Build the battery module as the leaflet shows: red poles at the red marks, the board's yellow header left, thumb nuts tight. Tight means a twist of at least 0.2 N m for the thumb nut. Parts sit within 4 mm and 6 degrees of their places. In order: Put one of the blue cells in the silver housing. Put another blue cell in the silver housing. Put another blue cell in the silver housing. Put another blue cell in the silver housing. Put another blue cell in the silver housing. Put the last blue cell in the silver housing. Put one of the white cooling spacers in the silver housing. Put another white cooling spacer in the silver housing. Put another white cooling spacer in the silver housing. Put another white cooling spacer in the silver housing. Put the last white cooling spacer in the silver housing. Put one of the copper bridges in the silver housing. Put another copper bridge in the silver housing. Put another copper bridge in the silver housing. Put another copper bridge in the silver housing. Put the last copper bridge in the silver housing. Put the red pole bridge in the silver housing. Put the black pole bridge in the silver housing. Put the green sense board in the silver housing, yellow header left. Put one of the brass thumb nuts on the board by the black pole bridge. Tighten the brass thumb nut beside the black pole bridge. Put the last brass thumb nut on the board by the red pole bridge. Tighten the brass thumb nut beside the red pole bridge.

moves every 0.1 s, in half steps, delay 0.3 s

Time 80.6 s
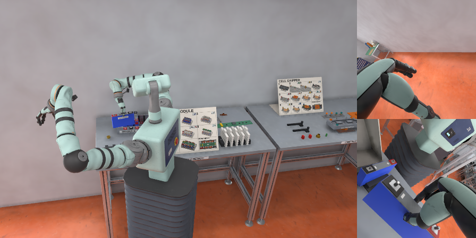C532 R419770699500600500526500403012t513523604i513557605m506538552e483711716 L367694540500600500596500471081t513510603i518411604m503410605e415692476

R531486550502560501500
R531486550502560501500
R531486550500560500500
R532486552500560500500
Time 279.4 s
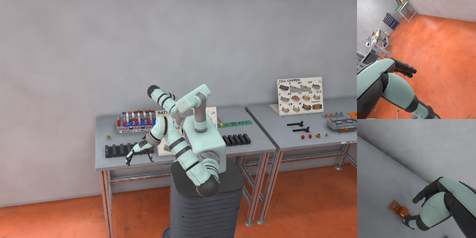C532 R511818774500600500515500599018t512518604i513561606m505536562e470732707 L471712503500600499597500523081t513510603i518411604m503410605e541711470

R502510499
hold
hold
Rt500503500i500496500
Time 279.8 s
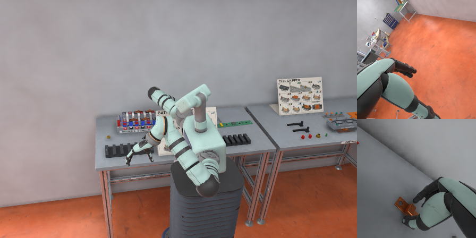C532 R511822774500600500515500599018t512518604i513561606m505536562e471735708 L471712503500600499597500523081t513510603i518411604m503410605e541711470

Rt500505500i500494500
Ri500494500
Rt500504500i500493500
Rt500504500i500493500
Rt500504500i500493500
Rt500501500i500496499
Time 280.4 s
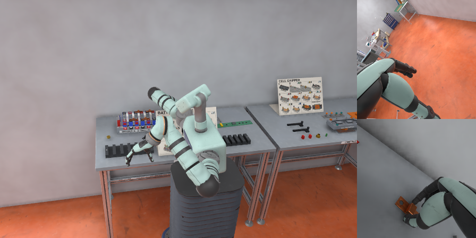C532 R511822774500600500515500599011t512523604i513556606m505536562e471735708 L471712503500600499597500523081t513510603i518411604m503410605e541711470

Rt500505498i501493497m500500499
Rt501510497i502489496m500500497
Rt501512496i502489496
hold
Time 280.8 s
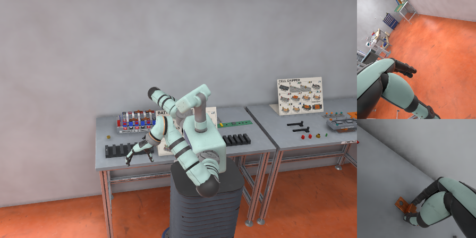C532 R511822774500600500515500599009t512523605i513552606m505536562e471735708 L471712503500600499597500523081t513510603i518411604m503410605e541711470

R503494500t501512497m500500497
R503484500
R500470497t501511497
R493456495500498500500m500500497
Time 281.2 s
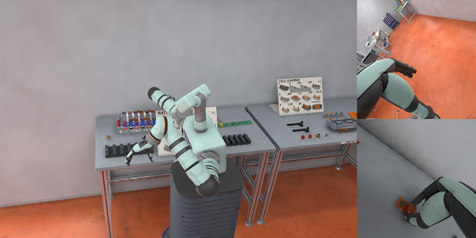C532 R511822774500600500515500599008t513524604i513551605m505536559e471735708 L471712503500600499597500523081t513510603i518411604m503410605e541711470

R482448494
R464440491500496500500
R450434487500494500500m500500498e477450457
R438430484500494500500e476448450
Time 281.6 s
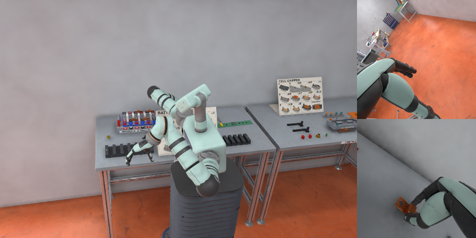C532 R510815774500600500514500599008t513524604i513551605m505537556e468730705 L471712503500600499597500523081t513510603i518411604m503410605e541711470

R432428484500494500500
R428428482500492500500m500501499
R428430482498490501500
R426432483498490501500
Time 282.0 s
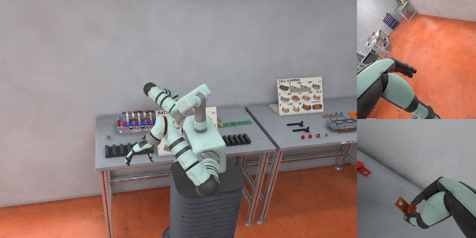C532 R497801771500600500510500599008t513524604i513551605m505537554e462719693 L471712503500600499597500523081t513510603i518411604m503410605e541711470

R425434482500490500500
R419440481500488500500
R415448479500488500500
R410464479500490500500
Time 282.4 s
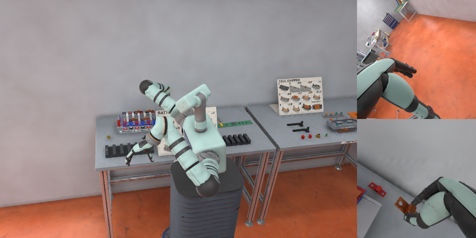C532 R480786767500600500503500600008t513524604i513551605m505537553e459710681 L471712503500600499597500523081t513510603i518411604m503410605e541711470

R406482477498490501500
R406502477498490501500
R407516479500490500500
R407528479500490500500
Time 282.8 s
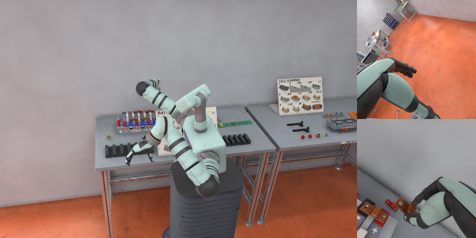C532 R460776763500600500495500600008t513524604i513551605m505538553e455711670 L471712503500600499597500523081t513510603i518411604m503410605e541711470

R410536479500490503500e483540486
R415536479500492503500e485540489
R421534480501494502500e485544492
R431530482501494502500
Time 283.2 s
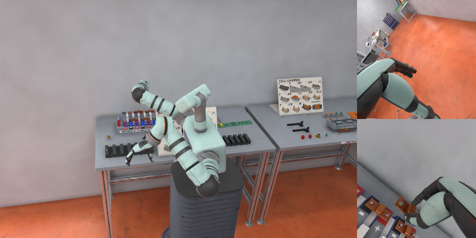C532 R438781758501600500487500599008t513524604i513551605m505538553e450720665 L471712503500600499597500523081t513510603i518411604m503410605e541711470

R442524486
R455518490498496501500
R467514491
R483506496501498502500
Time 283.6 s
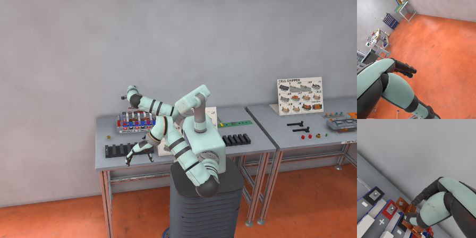C532 R421789754501600500483500598008t513524604i513551605m505538553e447729664 L471712503500600500597500523081t513510603i518411604m503410605e541712470

hold
hold
hold
hold
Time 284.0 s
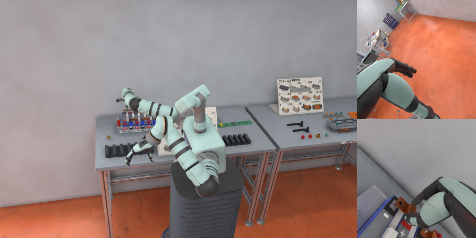C532 R414793753501600500481500598008t513524604i513551605m505538553e447733664 L471712503500600499597500523081t513510603i518411604m503410605e541712470

R500500500503502500500
R500506500504504499500t502512497
R502506499504502499500
R502506499
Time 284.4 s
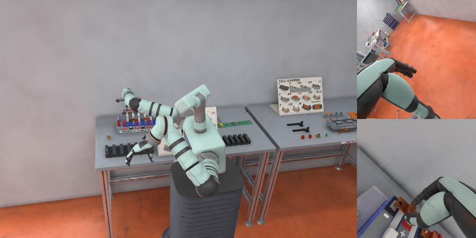C532 R414793753500600501481499598008t513524604i513551605m505538553e446733663 L471712503500600499597500523081t513510603i518411604m503410605e541712470

R502508499
R503508500
R503506500
R503506500
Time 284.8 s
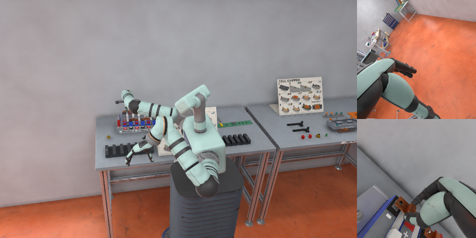C532 R414795753501600503482497598008t513524604i513552605m505538553e446736663 L471712503500600500597500523081t513510603i518411604m503410605e541712470

hold
hold
hold
Rt501506499i501495499
